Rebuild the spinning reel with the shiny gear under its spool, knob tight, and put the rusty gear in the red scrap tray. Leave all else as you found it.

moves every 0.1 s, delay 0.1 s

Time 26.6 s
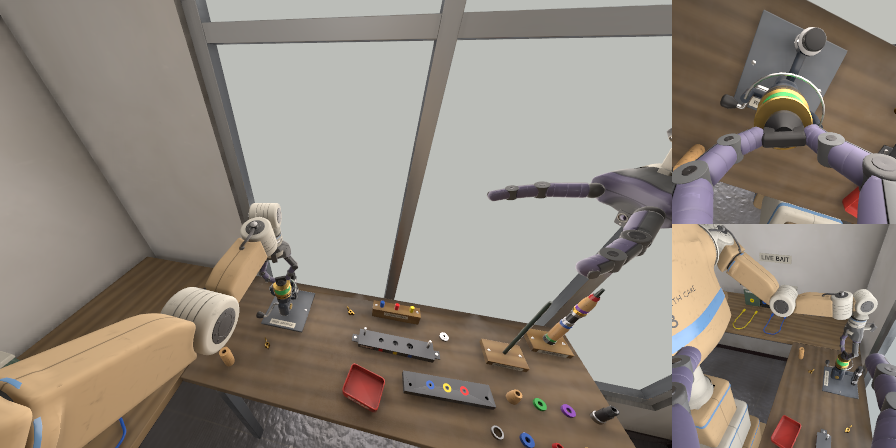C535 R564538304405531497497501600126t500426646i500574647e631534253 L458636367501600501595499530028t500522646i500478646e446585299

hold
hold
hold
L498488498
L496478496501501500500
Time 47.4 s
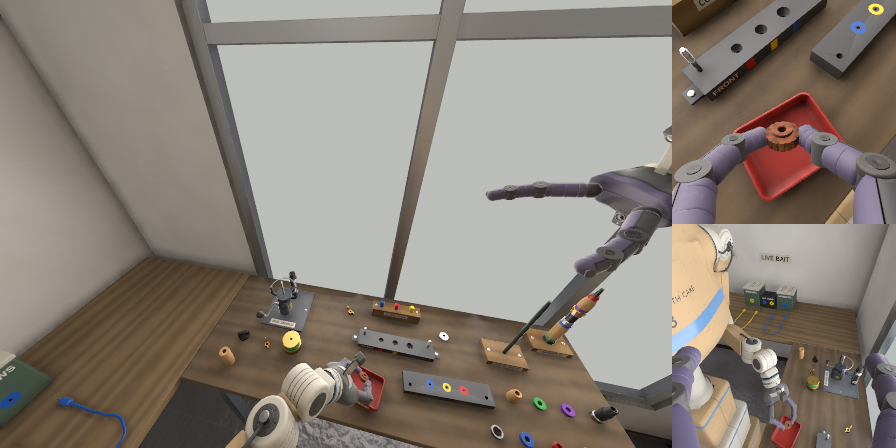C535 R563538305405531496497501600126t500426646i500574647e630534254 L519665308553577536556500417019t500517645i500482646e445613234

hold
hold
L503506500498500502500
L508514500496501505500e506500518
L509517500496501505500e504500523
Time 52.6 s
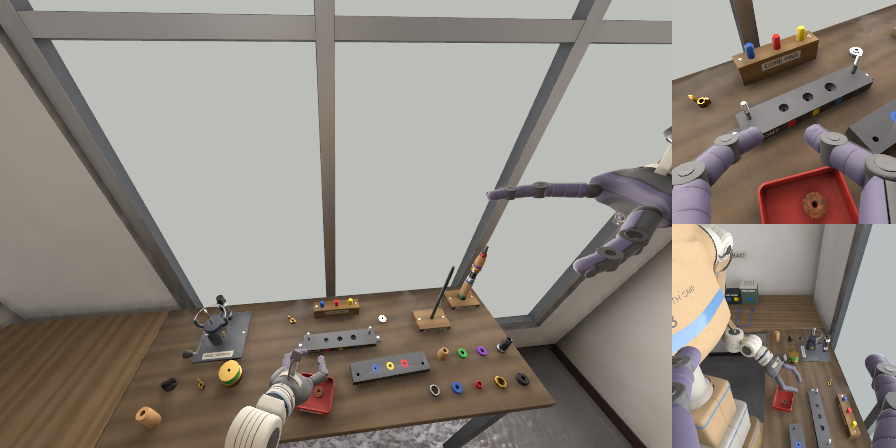C535 R564538305405531497497501600126t500426646i500574647e629534257 L486655317528557577594500465032t500524646i500476647e426611219

B511487414
B511488414
B511488414
B511488413
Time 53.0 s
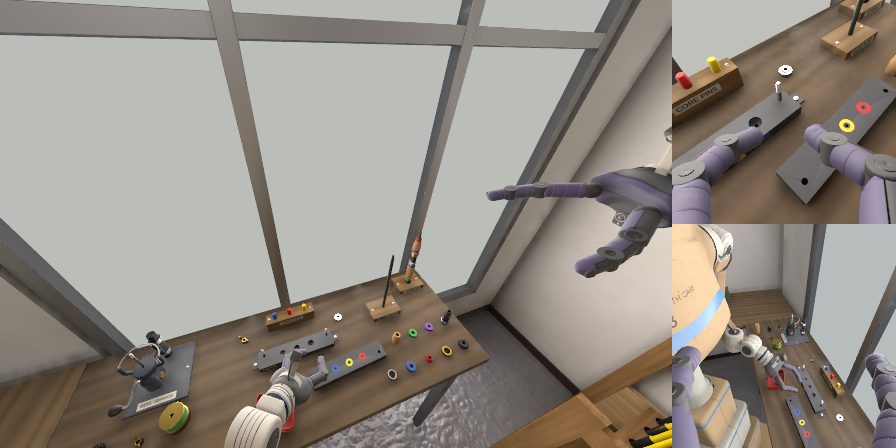C535 R564538305405531497497501600126t500426646i500574647e630534254 L486655317528557577594500465032t500524646i500476647e427611222

B511487415
L499499499 B511488418
B511488420
B510489424
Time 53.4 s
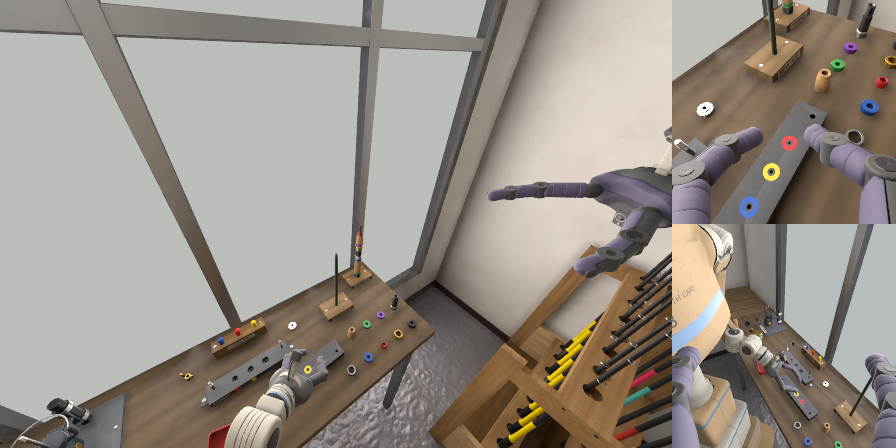C535 R564538305405531497497501600126t500426646i500574647e630534254 L486655317528557577594500465032t500524646i500476647e426611222

B509490429
B508491434
B508491441
B507492449
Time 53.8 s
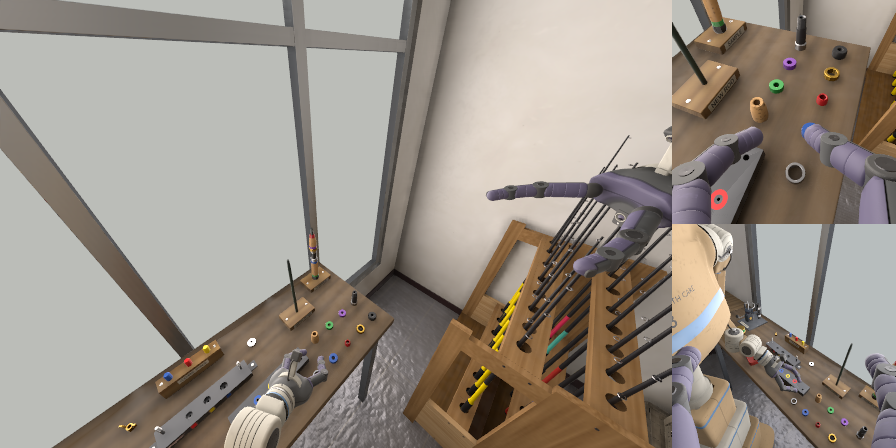C535 R563538305405531497497501600126t500426646i500574647e629534257 L486655317528557577594500465032t500524646i500476647e426611220

B506494457
B504496465
B504497473
B503497482
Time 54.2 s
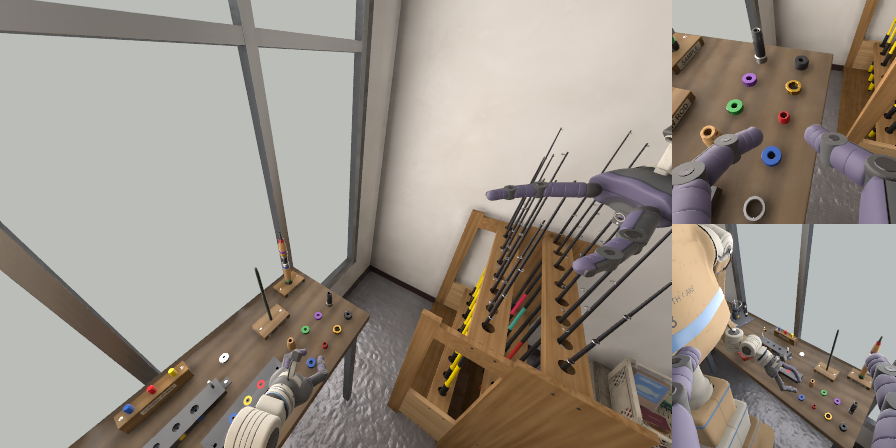C535 R563538305405531497497501600126t500426646i500574647e630534256 L485655317528557577594500465032t500524646i500476647e426611221

B501498492
hold
hold
hold
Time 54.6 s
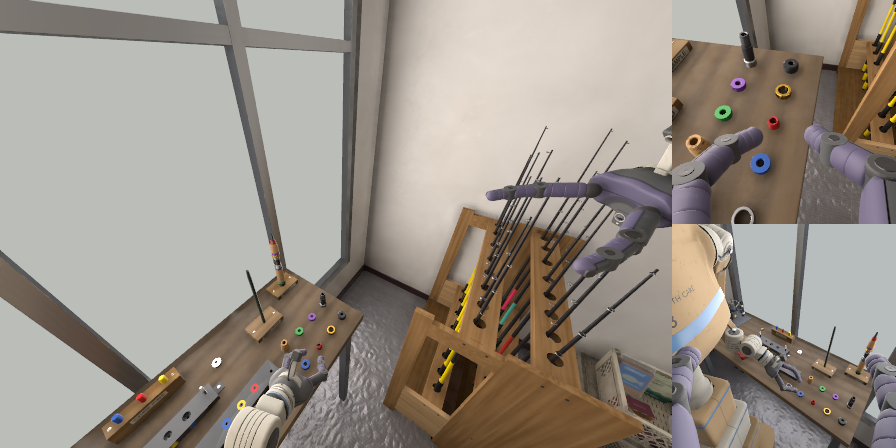C535 R563538305405531496497501600126t500426646i500574647e630534255 L486655317528557577594500465032t500524646i500476647e426611222

hold
hold
hold
hold
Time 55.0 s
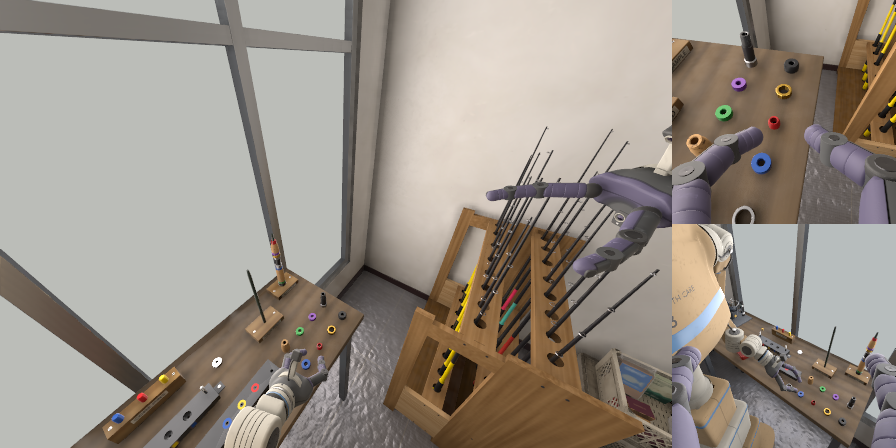C535 R564538305405531496497501600126t500426646i500574647e630534255 L486655317528557577594500465032t500524646i500476647e427611222

L488499501499498500500
L475500502497495500500
L462501504495492500500
L455501506494491500500
L451501507494490500500
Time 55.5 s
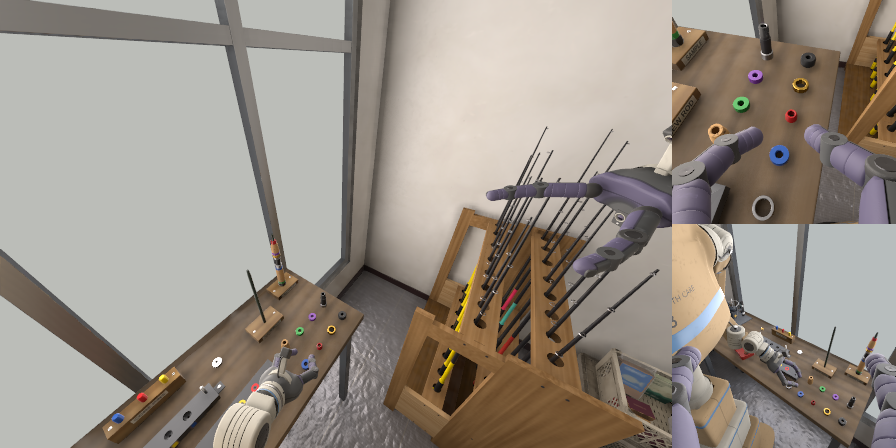C535 R563538305405531497497501600126t500426646i500574647e630534255 L475656318522561576596498473032t500524646i500476647e421610221

L448501507494489501500
L447502506495488501500e479496503
L447502506495487501500e479495505
L448505507495487501500e480495506
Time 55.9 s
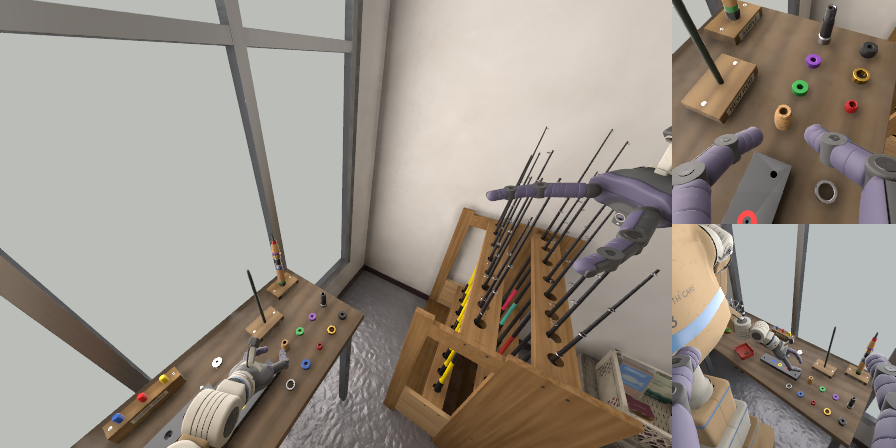C535 R564538305405531496497501600126t500426646i500574647e631534255 L454657321510567573599498488032t500524646i500476647e412608222

L447508508494487500500e482495507
L449512507493487500500e485497508
L450514506493487501500e487498509
L453514506494487501500
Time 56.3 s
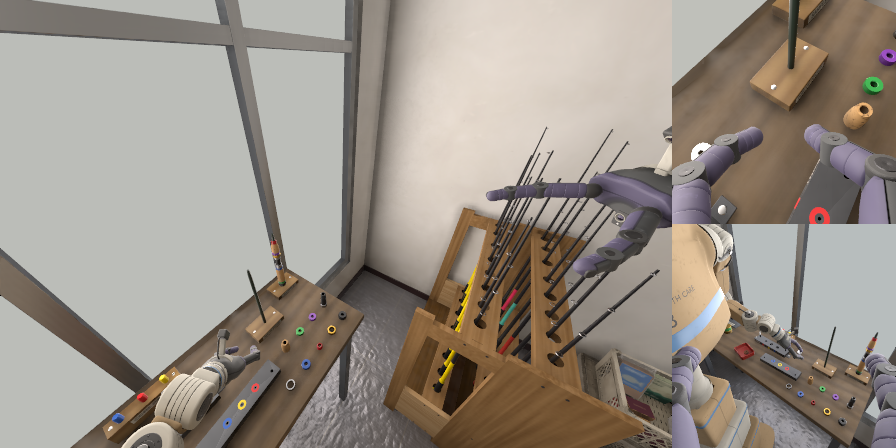C535 R564538305405531497497501600126t500426646i500574647e631534255 L435660324499573569600497504032t500524646i500476647e407607223

L459512506495489501500
L467510504496491500500
L477507502497494500500
L488503501498496500500
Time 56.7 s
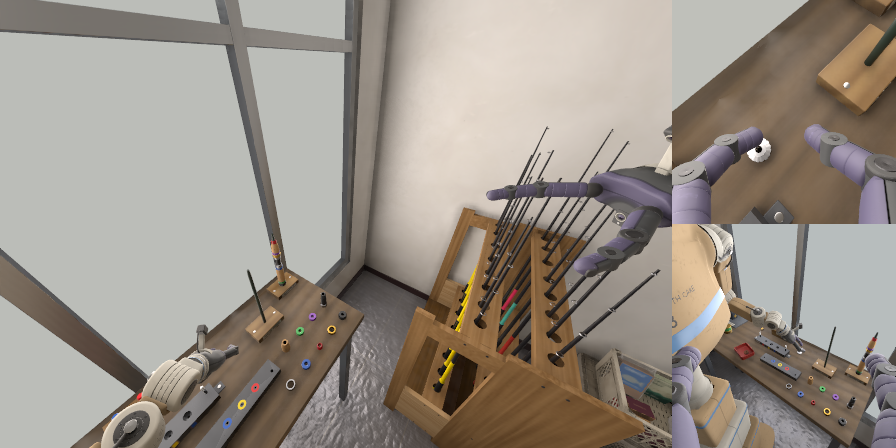C535 R564538305405531496497501600126t500426646i500574647e631534254 L417667326487578561598499521032t500524646i500476647e404606227

L496500500
hold
hold
hold
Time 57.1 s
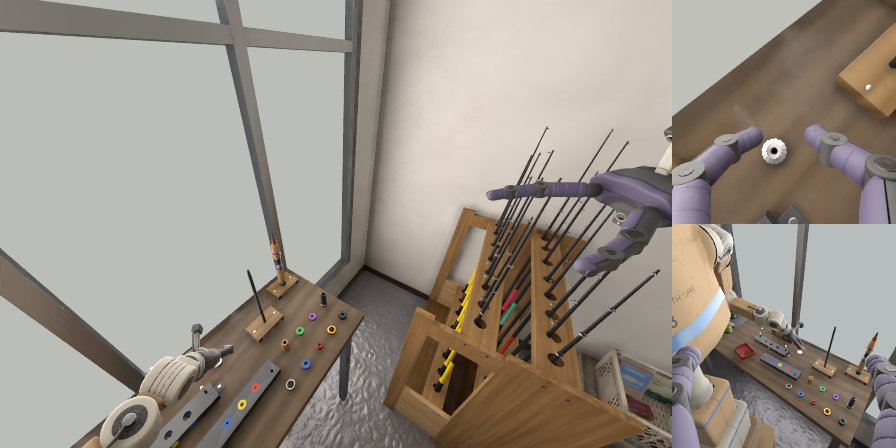C535 R564538305405531496497501600126t500426646i500574647e631534254 L415667326486579560597500524032t500524646i500476647e404607227

hold
hold
L500499499
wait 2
L498505493500501500500i500501500
L496512488
L494516487500501500500
L495516490500501500500e497498497
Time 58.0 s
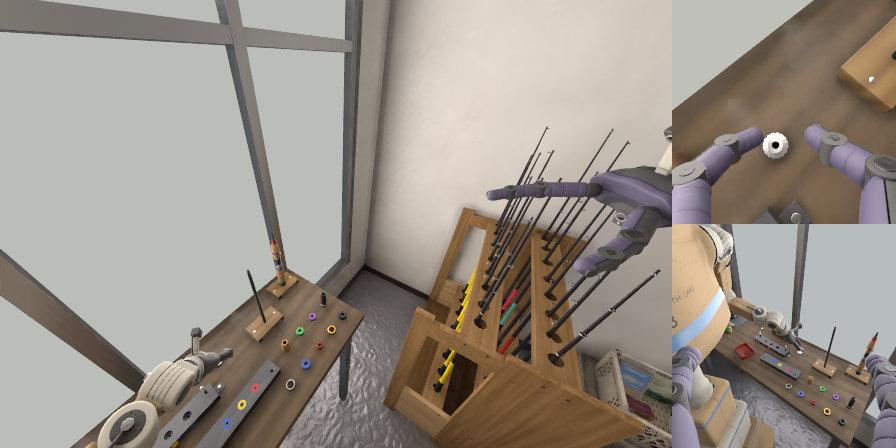C535 R564538305405531496497501600126t500426646i500574647e631534254 L414670324486579560597500523032t500524646i500476647e404606225

L497515493e499499501
L498514496
L500512498
L500510499
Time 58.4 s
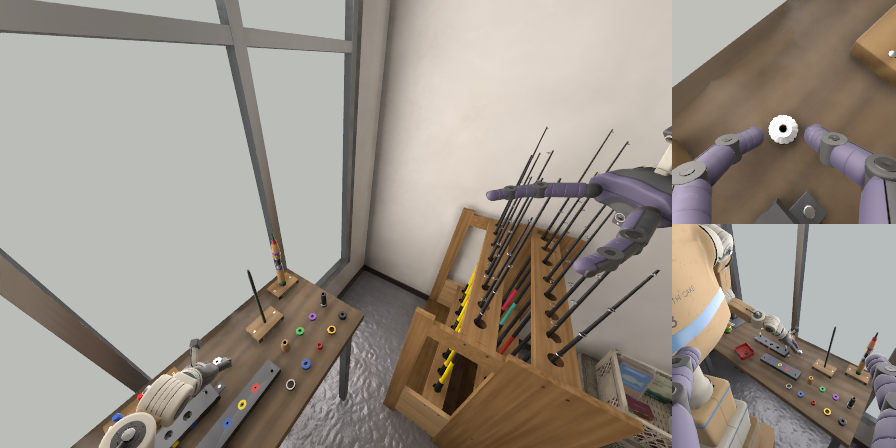C535 R564538305405531496497501600126t500426646i500574647e631534255 L413677321487579560598500522031t500524646i500476647e405606225

L500506499
hold
hold
hold
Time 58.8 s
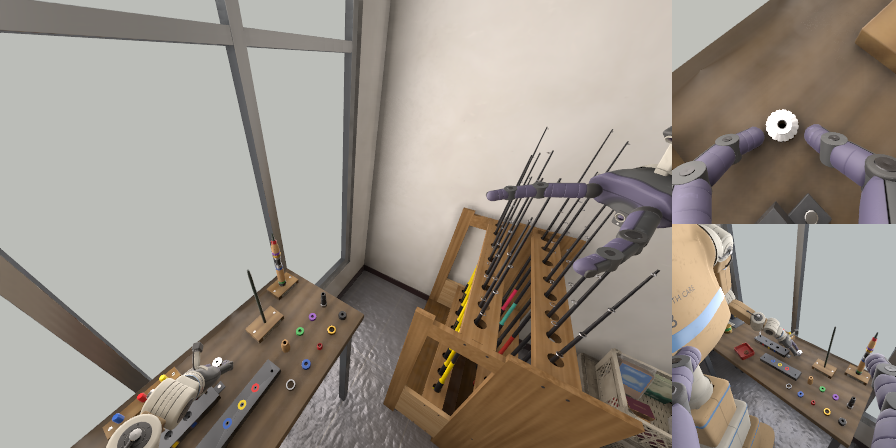C535 R564538305405531496497501600126t500426646i500574647e631534255 L413680321487579560598500522031t500524646i500477647e405607225

Lt500495500i500505500
hold
Li500505500
Li500504499
Lt500491497i500513495
Lt500496499i500506498
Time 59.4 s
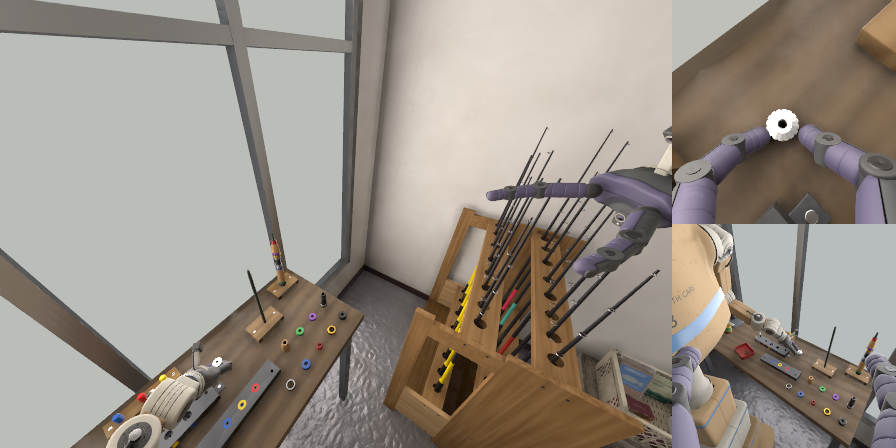C535 R564538305405531496497501600126t500426646i500574647e631534255 L413680321487579560598500522022t500520646i500481646e405607225

L499499503t500491497i500513495
L497499509t500504502i500493503
L496499514t500505502
L496498516
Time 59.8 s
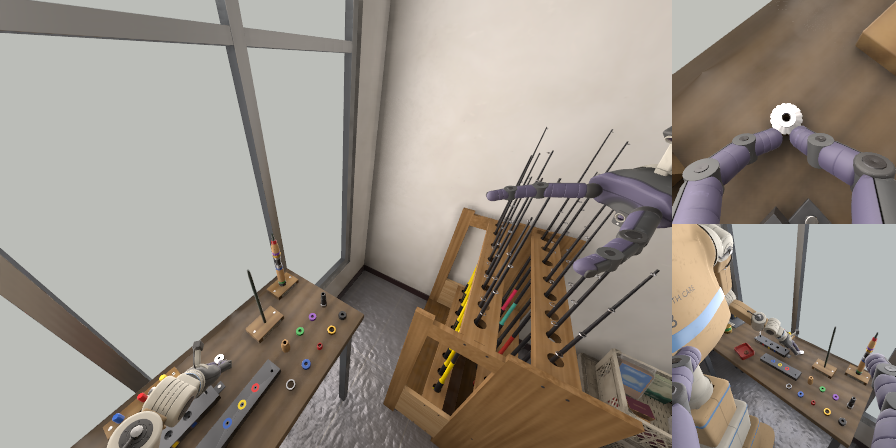C535 R564538305405531497497501600126t500426646i500574647e631534255 L413680324487579560598500522009t500514645i500489644e405607228

L496499516t500502501i500496501
L496498516
L496499515
L496499515
